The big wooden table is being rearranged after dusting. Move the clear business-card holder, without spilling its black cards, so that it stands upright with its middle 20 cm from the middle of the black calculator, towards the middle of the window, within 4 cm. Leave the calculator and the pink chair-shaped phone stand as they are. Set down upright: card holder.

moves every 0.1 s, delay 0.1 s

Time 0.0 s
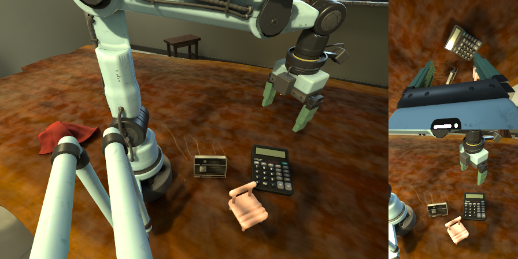C540 R555568348504599512547509412094

hold
R498501500499497499500
R496502500498491498500
R492505501497483497500
R487507501496476495500
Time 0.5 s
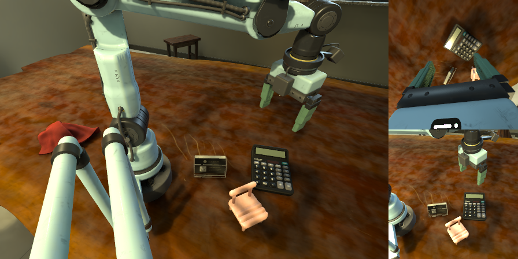C540 R553569348505599510558505418094

R484508501495470493500
R484508501494467493500
R484509501493466493500
R483509501493466493500
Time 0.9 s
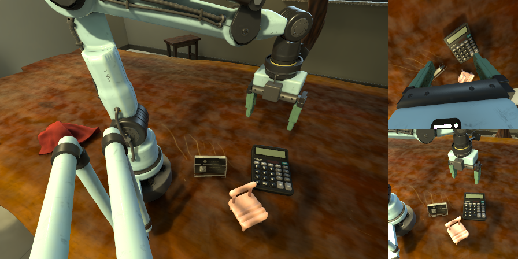C540 R546573348512599506588492453094

R483509501494467493500
R484509502494467493468
R484509502494466493500
R484509502494466493500
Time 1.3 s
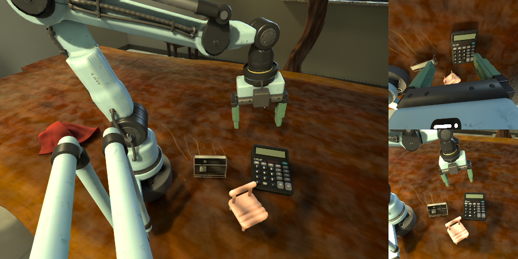C540 R539577349520598504598480501094

R484510503494466493500
R484510503493466493500
R484510503493466493500
R484510502494466493500
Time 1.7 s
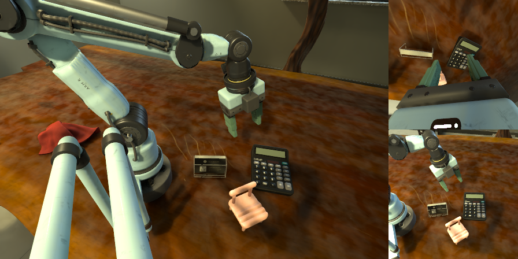C540 R533581350528596507582473550062

R484511503494466493500
R485512503493466493500
R485512503493466493500
R486513503494466493500
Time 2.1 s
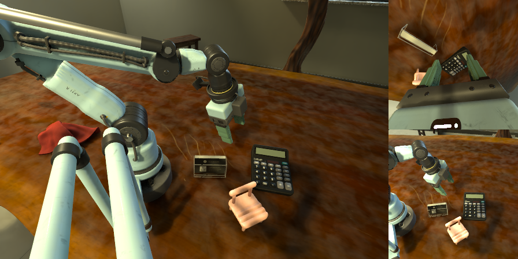C540 R526586351533594513546472585062

R487513503494468494500
R489512502494472494500
R492509501496479496500
R495507501497485497500
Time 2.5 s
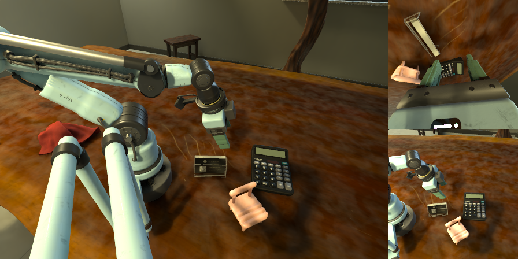C540 R522591352534592519506477597062

R497505501498491499500
hold
R500500500
hold
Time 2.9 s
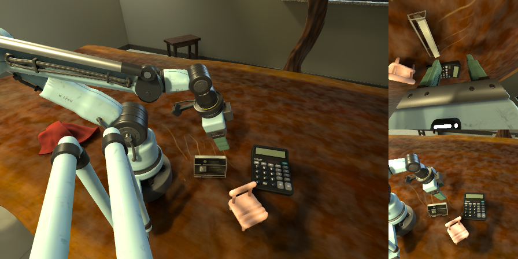C540 R521592352533592521498479598062

hold
R497500499498500501500
R493500497495500502500
R488500494491501504500
R483500492488502506500
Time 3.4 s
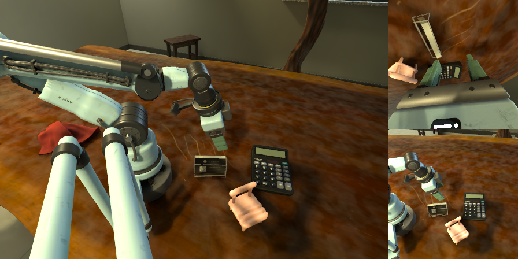C540 R518592351531594514499486599062

R482503490485502508500
R483507489484501508500
R488512488484501508500
R494516489484502508500
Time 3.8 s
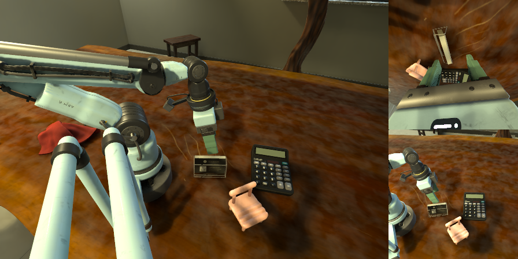C540 R511596346519598489502511599062

R498519490485502508500
R500522490486502507500
R501525490491501505500
R502527491496500502500
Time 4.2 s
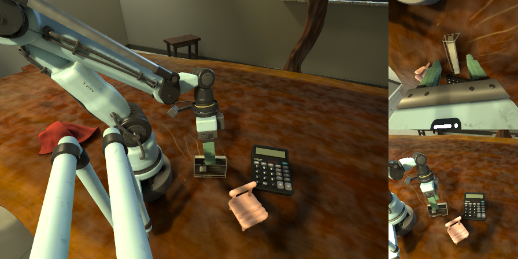C540 R511604342510596473503527596062

R502524492
R502517495
R501509497
hold
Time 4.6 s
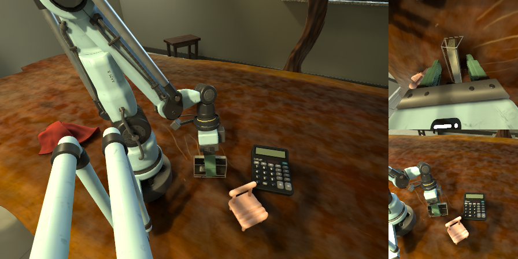C540 R512612340510595472502528596062

hold
R500500501500500500460
R500500501500500500460
R500500500500500500460
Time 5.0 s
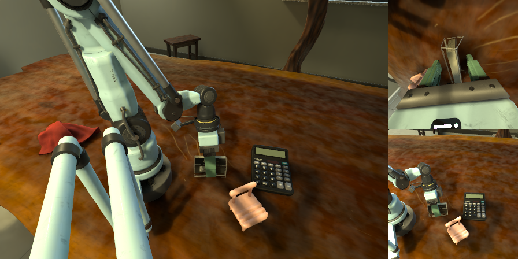C540 R512612340510595472502528596062

hold
hold
R500500500500500500460
R500500500500500500466
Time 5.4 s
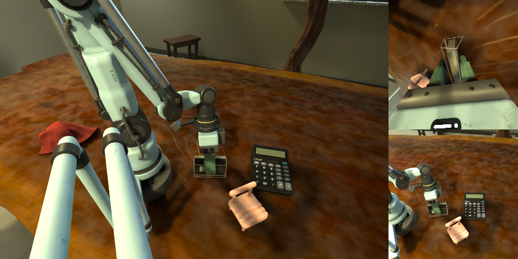C540 R512612340510595472502528596028

hold
hold
R500495500
R500488500
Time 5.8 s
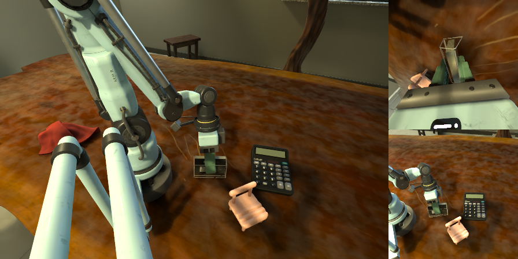C540 R512611340510595472502528596028

R500480500
R500472500
R500473500
R500479500
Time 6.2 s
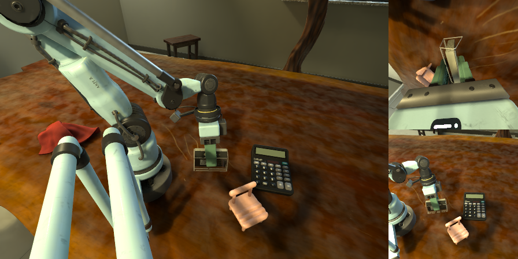C540 R512601340510596472502528596028

R500488500
hold
R500499500
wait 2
R504499502500499500500
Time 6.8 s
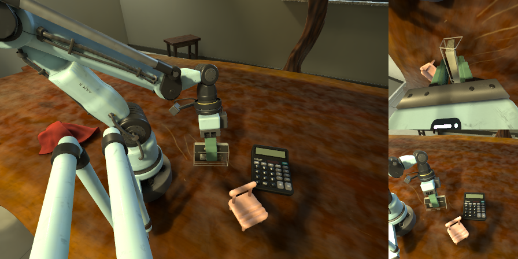C540 R512598340510595472502528596028

R511497505500497500500
R522495510500493500500
R534494515500490500500
R544494520500487500500
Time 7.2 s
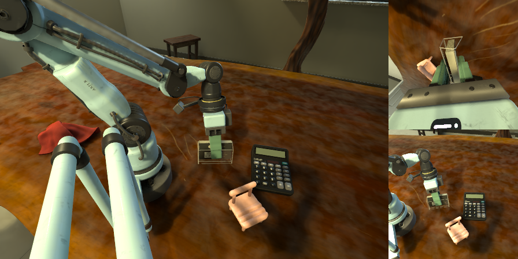C540 R518597343512595473496528596028

R549494523500485500500
R551494525500485500500
R551494525500485499500
R550495525501485499500
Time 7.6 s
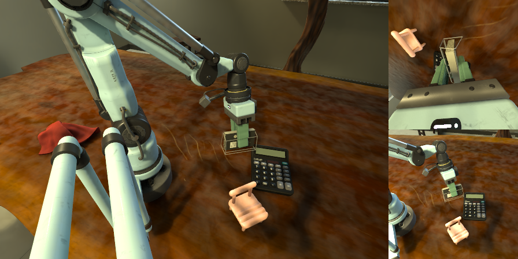C540 R539594353517596475476528593028

R551495526501484500500
R550496526500484500500
R551498527500484499500
R549500528500485499500
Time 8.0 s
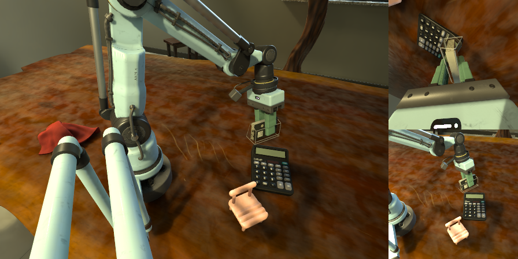C540 R560593363522596480455528585028

R549502528500485499500
R547509528501485500500
R544517528501485500500
R534525522500486499500
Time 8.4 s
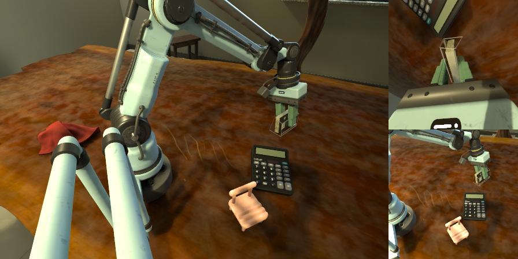C540 R581596375525596486438527573028

R521530515500488499500
R510528508501492499500
R504523504
R501517501
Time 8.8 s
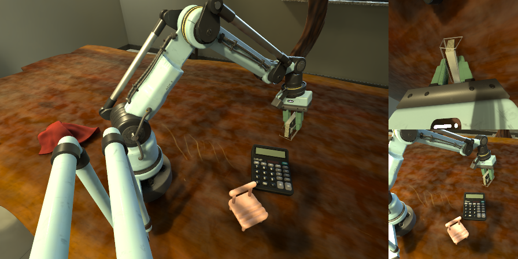C540 R589607381528595490428528563028

R500512501
R500507500
R500503500
hold
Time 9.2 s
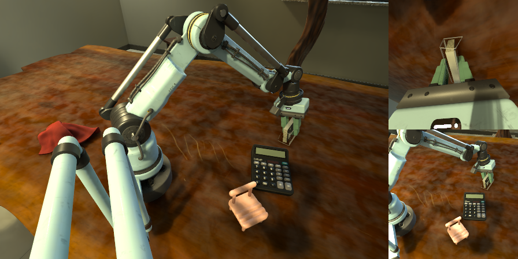C540 R589612381528595490428528563028

hold
R500500500500500500535
hold
hold
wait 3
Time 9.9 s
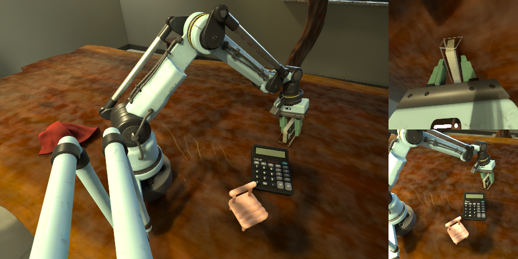C540 R589612381528595490428528563051

hold
hold
R500499500
R498495501
R496488501500500500531
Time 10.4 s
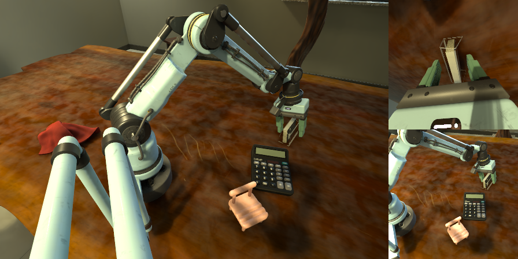C540 R589612381528595490428528563063

R494479502
R492471503
R490462505
R489456505
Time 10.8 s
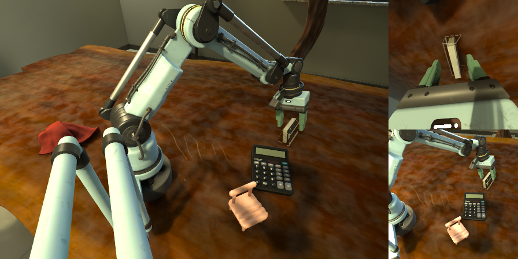C540 R586602382528595490428528564069

R489455504
R491460503
R494470502
R497482501
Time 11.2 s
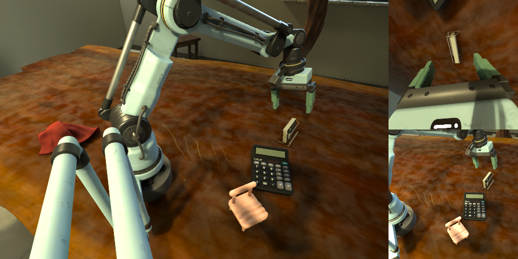C540 R582583384528595490428528564094

R498491501
hold
R500500500
hold
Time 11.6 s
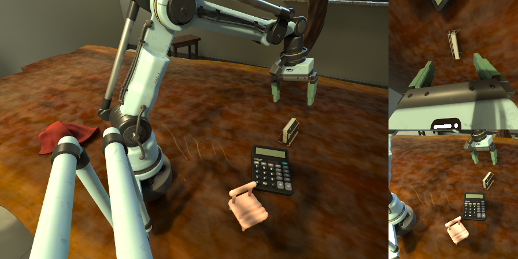C540 R581580384528595490428528564094

hold
hold
hold
hold
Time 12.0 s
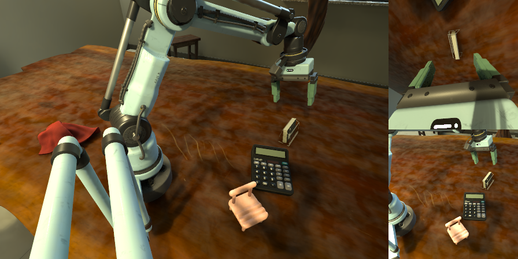C540 R581581384528595490428528563094

hold
hold
hold
hold
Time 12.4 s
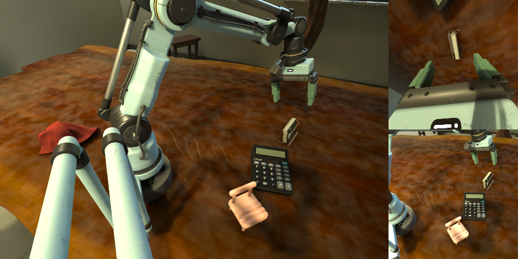C540 R581581384528595490428528563094

done
